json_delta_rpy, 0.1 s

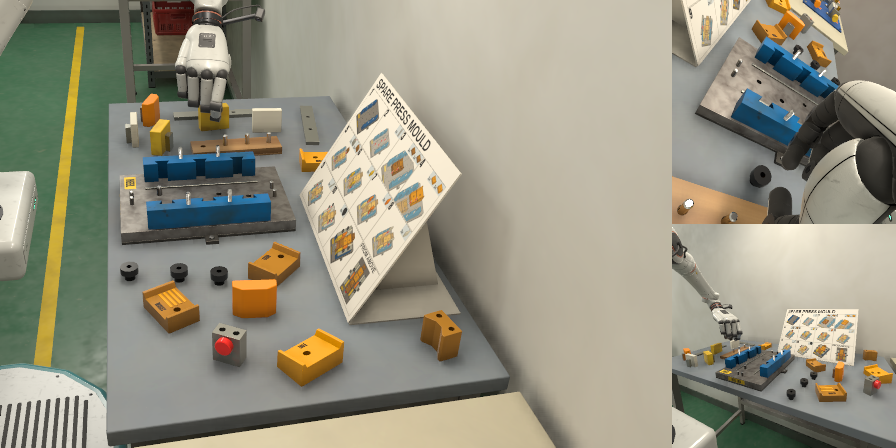R 563 223 96, -2 -7 -100, -17 -98 8, 10, tips 24 44 154, 25 89 157, 9 61 105, -14 57 94, -30 56 84. Base. Camera 409 -1280 750, 24 82 -52, 97 -25 6

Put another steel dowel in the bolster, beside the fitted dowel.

{"arm": {"position": {"x": 5.2, "y": 7.3, "z": -14.1}, "rotation": {"roll": 0.1, "pitch": 0.0, "yaw": 1.1}}}
